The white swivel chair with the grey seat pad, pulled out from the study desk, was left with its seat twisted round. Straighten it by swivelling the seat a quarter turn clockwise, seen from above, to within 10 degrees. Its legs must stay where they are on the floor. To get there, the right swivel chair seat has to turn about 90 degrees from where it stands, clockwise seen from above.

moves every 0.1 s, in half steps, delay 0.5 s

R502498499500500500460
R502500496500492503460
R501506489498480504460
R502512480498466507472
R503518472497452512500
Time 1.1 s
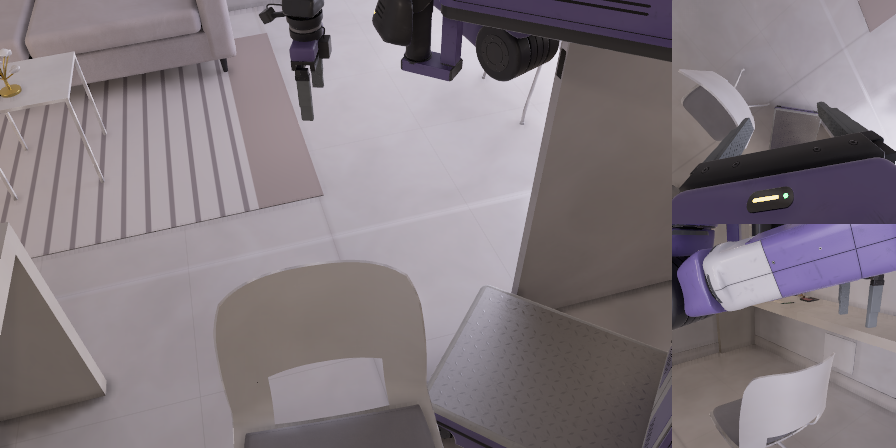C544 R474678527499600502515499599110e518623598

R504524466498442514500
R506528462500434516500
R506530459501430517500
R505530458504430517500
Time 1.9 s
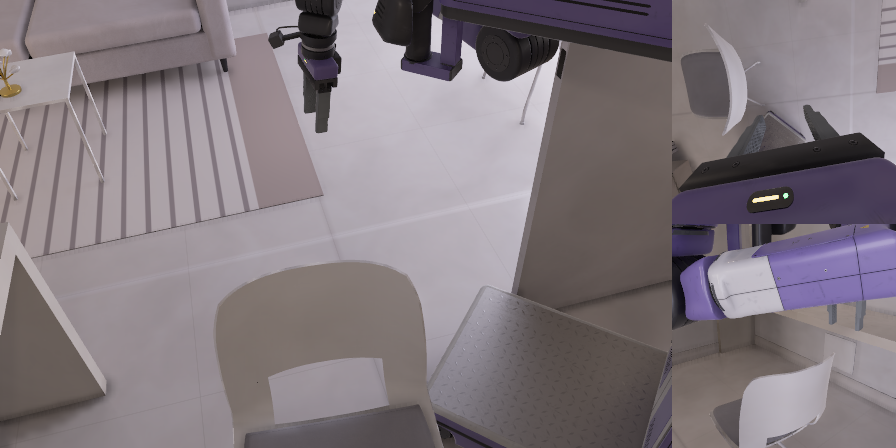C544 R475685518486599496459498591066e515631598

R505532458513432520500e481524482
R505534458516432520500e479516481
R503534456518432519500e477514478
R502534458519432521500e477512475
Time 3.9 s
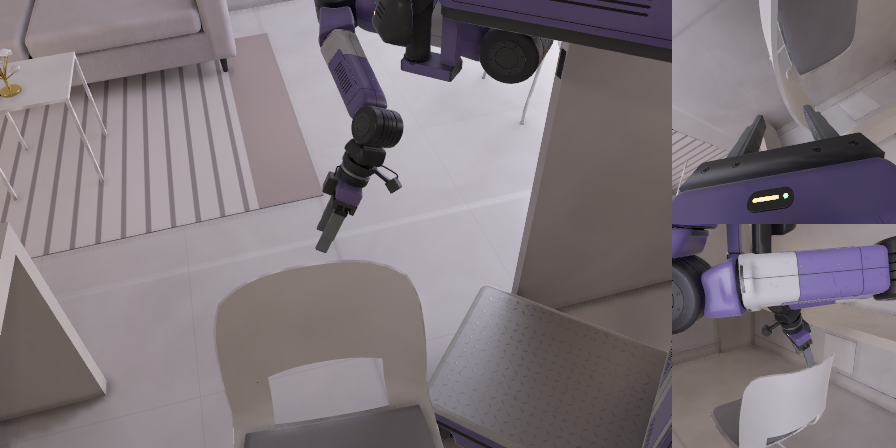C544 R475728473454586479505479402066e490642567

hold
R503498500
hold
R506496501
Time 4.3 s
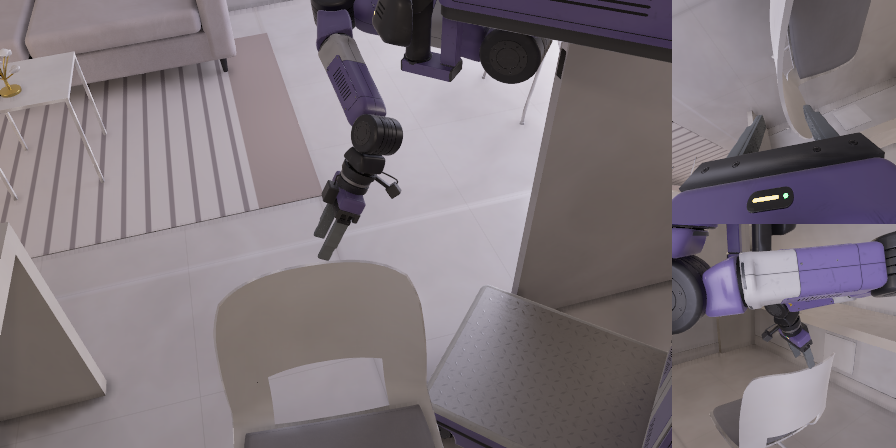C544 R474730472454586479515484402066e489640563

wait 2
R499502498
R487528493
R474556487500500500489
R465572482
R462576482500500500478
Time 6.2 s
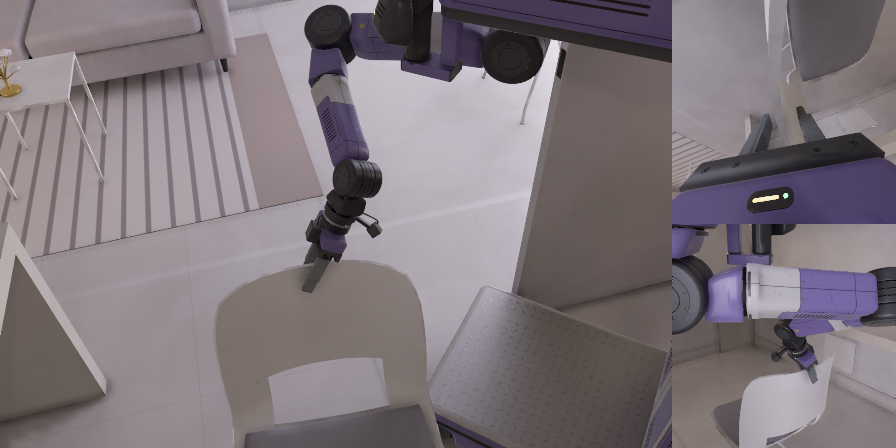C544 R464751466454586479515484402044e486657557

hold
hold
R515498503500504497500
R535500505501512494500
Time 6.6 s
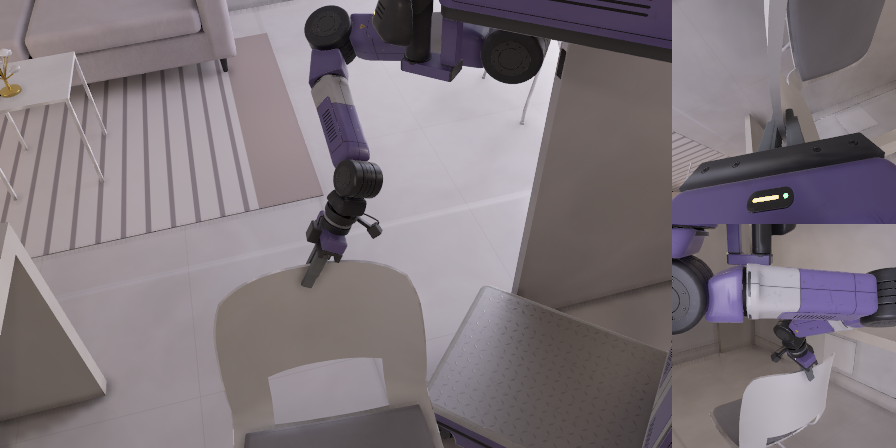C544 R464752466454586479515484402009e486657557

R556502506500518490500
R569504506502522486500
R584506502499528483500
R594508496499532480500
R599508490498532478500
R599508482495534478500
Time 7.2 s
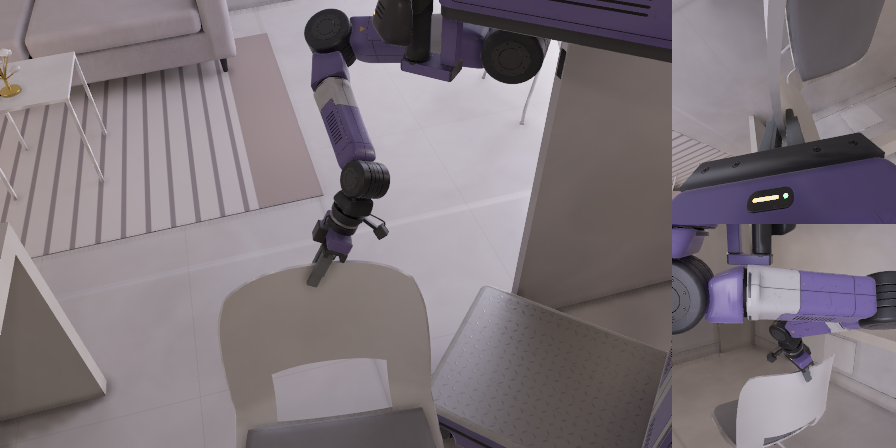C544 R469752467454587482508484402009e486658557

R596508476494534479500
R594508470494534479500
R594508463492534481500
R591508457489534480500
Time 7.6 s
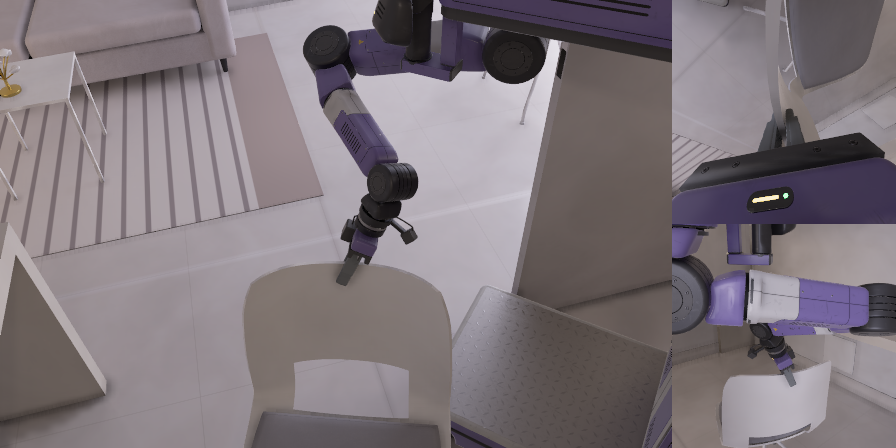C544 R487752467460591492485484402010e485665550

R586508451489534480500e512546442
R583506446488534482500e510528436
R578506440486534483500
R574506436485534484500e517528435
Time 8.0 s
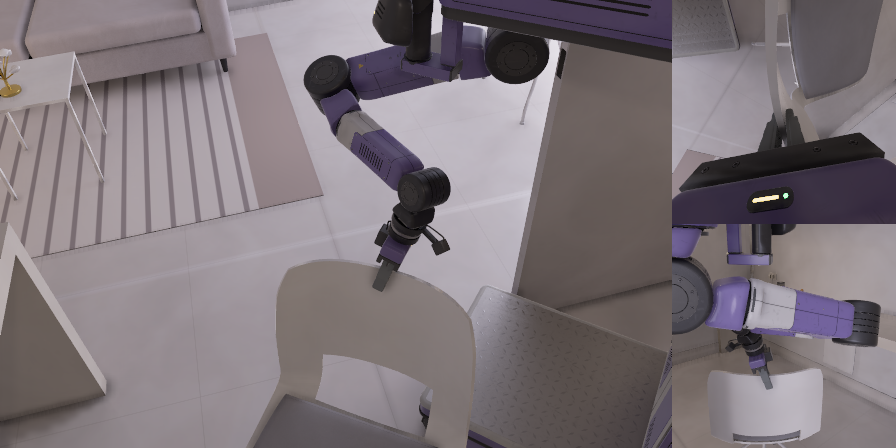C544 R506752462469595498458484410010e485675538

R569506429484534487500e516514431
R564506426484534487500e523524436
R558506422483534488500
R553506419481534489500
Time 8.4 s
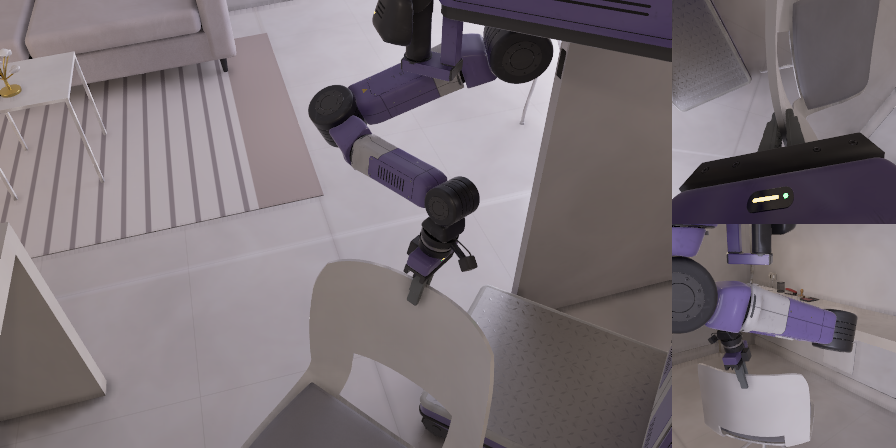C544 R522752452477597498438484423010e487684523

R546506414482534491500
R541506413481534492500
R533506420482530494500
R525504429485526497500
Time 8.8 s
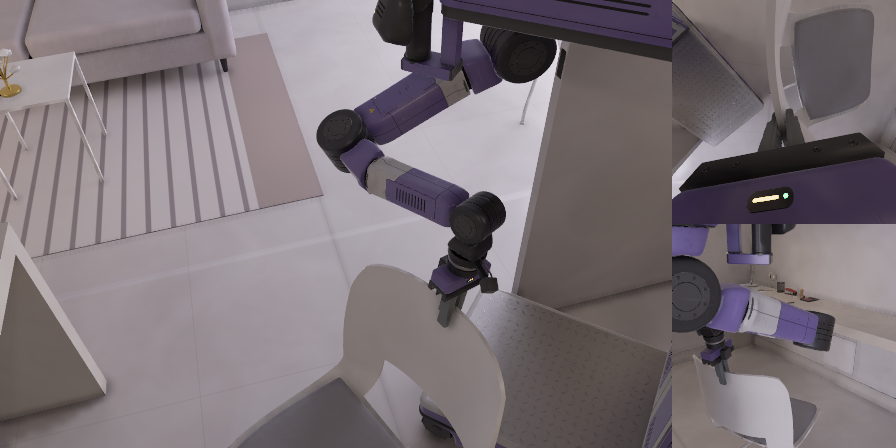C544 R538753436486599493417484447010e491689507

R519504447489520499500
R514504463490512498500
R511504481494506499500
R508504494
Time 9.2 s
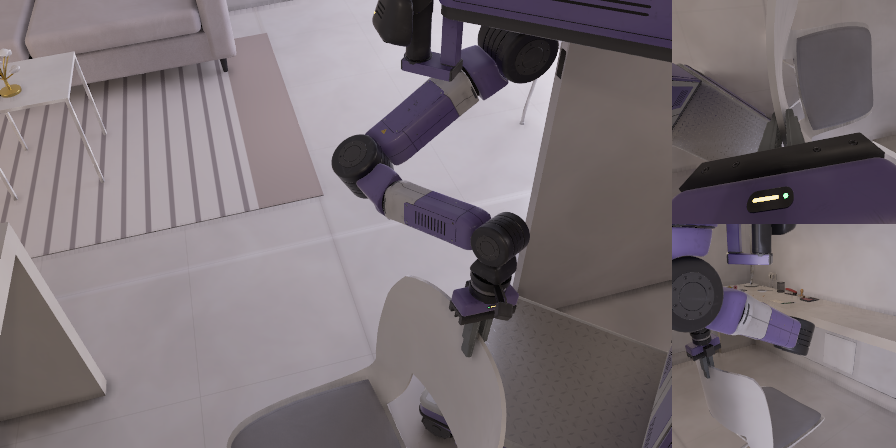C544 R547753417488598485405484472010e499695493

hold
hold
R506504501499498498524
hold
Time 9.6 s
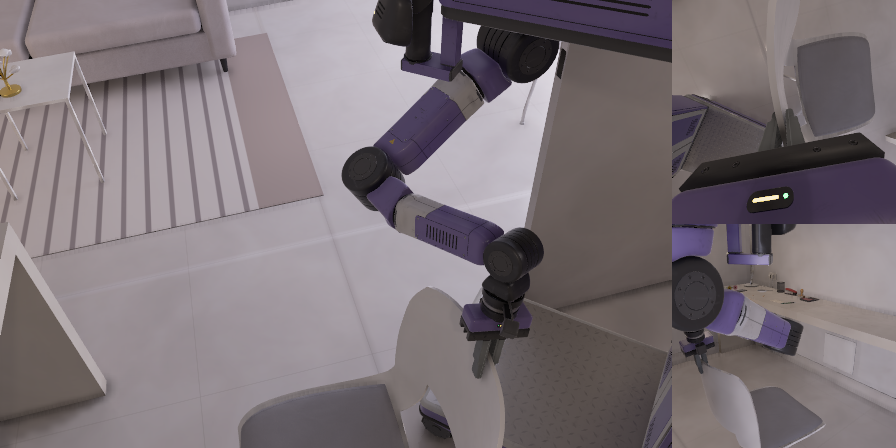C544 R549753407487597480402484486010e504697486

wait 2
R501498502498500501500
hold
R503486503500500500533
R504466505
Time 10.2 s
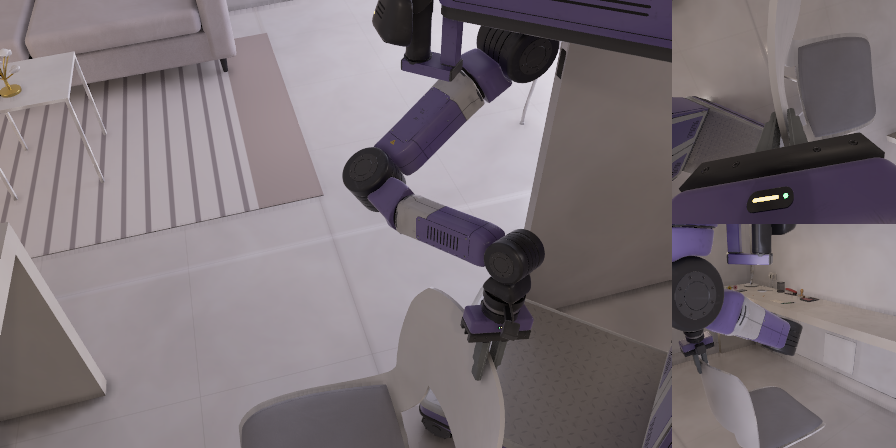C544 R550754406487597480402484486026e504697485

R506444508497500500540e488474494
R508426507493498501540e474446493
R508418509490498500523
R508416509487498500500e477456503
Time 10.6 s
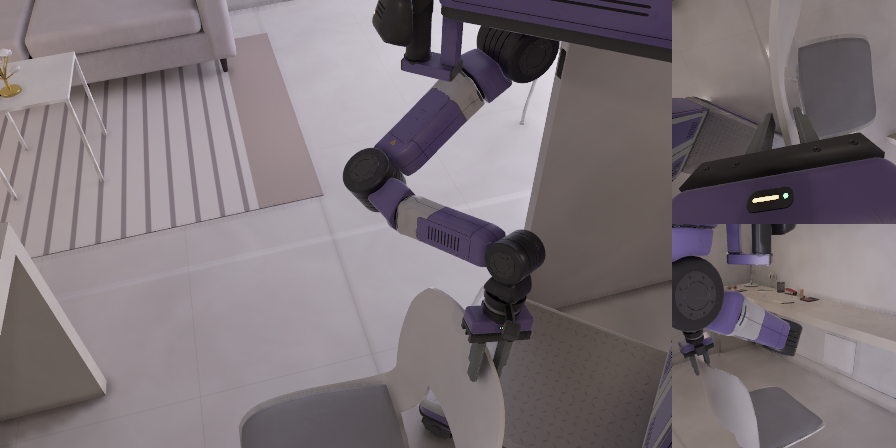C544 R550754406487597479402484486043e504698485

R508416507483498498500e472442507
R509414505479498499500e472440510
R508424507480498501500e480464513
R505442503483498501500
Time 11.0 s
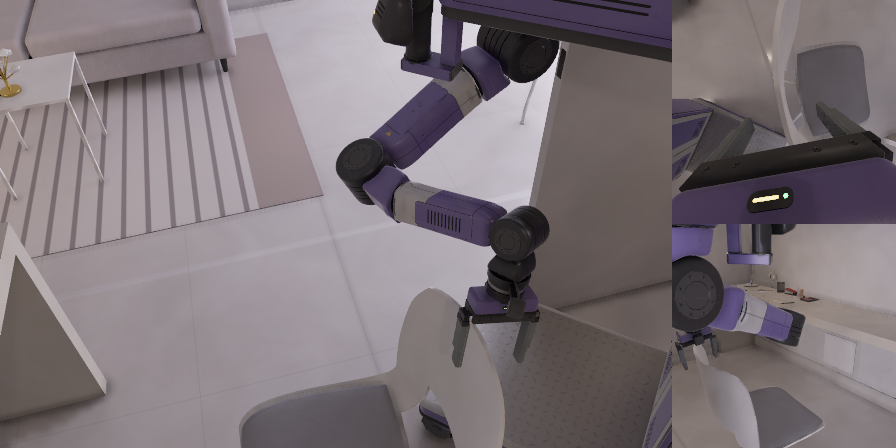C544 R551743407487596476402484486107e501691484

R504464502489498499500
R504484502494498499500
hold
hold
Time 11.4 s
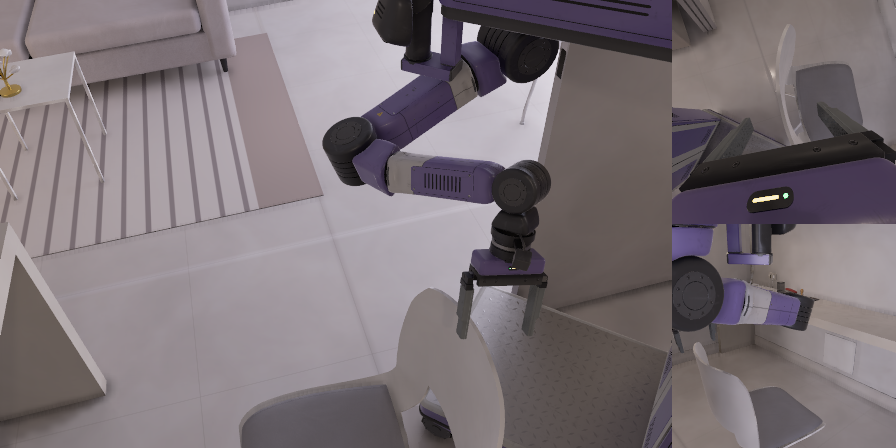C544 R552722409488592462403482487110e495679486

hold
hold
hold
hold
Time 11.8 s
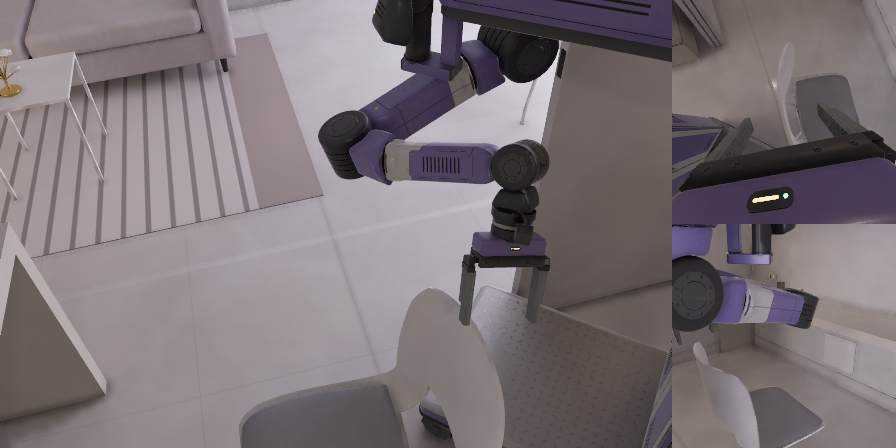C544 R553716409489589455403481487110e493677488

R500498503
hold
R501498502
hold
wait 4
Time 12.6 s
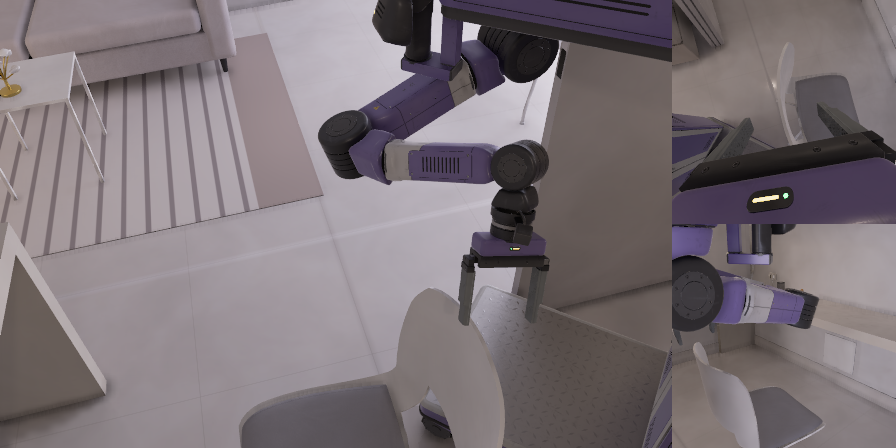C544 R552716410489589455403481487110e493677488

hold
hold
hold
hold
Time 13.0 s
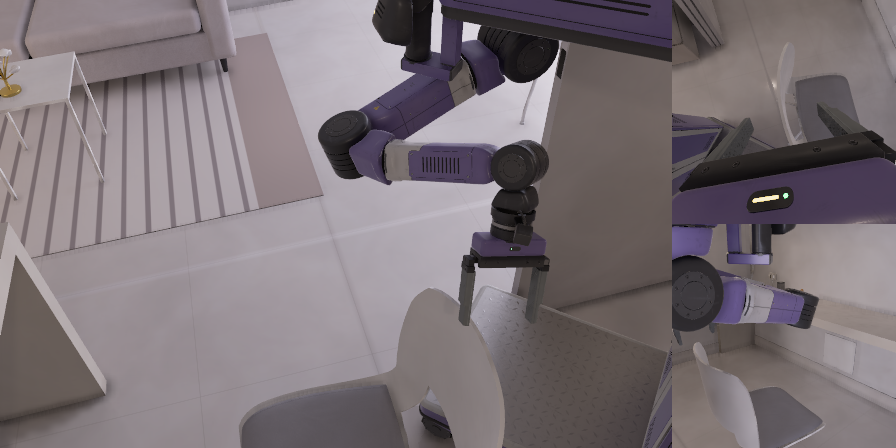C544 R553716409489589455403481487110e493677488

hold
hold
hold
hold
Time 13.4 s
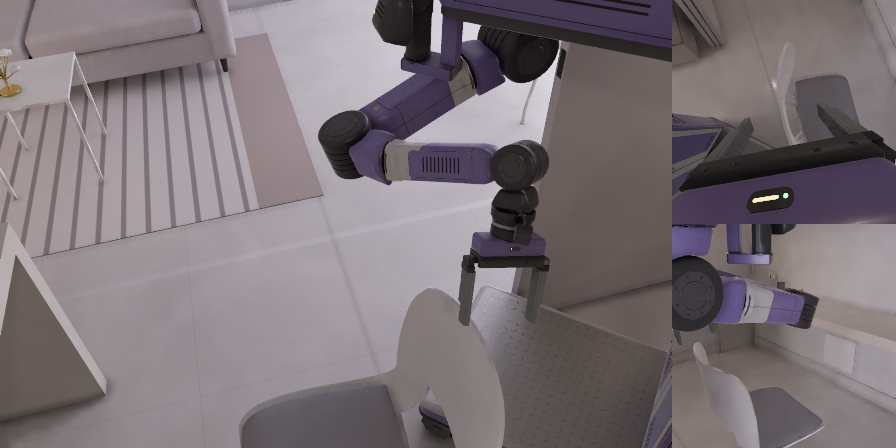C544 R553716409489589455403481487110e493677488

done
